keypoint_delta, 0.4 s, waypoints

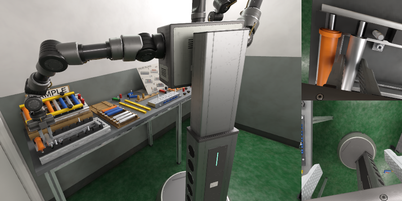R 430 102 1117, 0 100 0, 92 0 -40, 110. L -593 457 682, 2 100 -2, 73 0 68, 24. Base. Camera 525, -3 38 93, 100 7 0

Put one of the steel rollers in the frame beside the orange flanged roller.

R500500500 L502506496489499498504499512 B500500500
